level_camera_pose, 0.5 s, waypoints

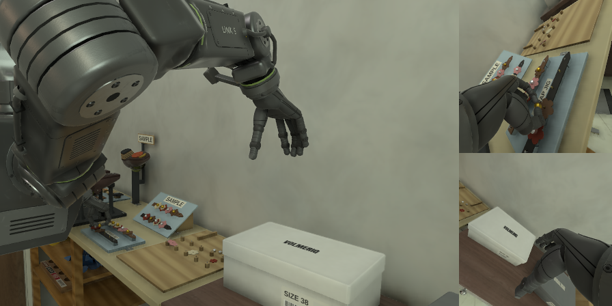R 78 76 614, 0 100 0, 73 0 68, 81, tips 13 -10 103, 18 89 104, 3 90 105, -11 90 102, -24 88 86. L -471 450 1257, 3 100 3, -98 4 -18, 2, tips 15 -27 90, 17 -46 92, 6 -37 52, -9 -36 47, -18 -35 43. Base. Camera 494, 0 13 99, 100 -2 0
R520519404500600500573500568081t500500500i500500500m500500500r500500500l500500500 L382612564503600503402504482002t500500500i500500500m500500500r500500500l500500500 B500500500

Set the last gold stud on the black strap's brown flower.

R519519404 L382615563507599507402508483001t501493498i500507496
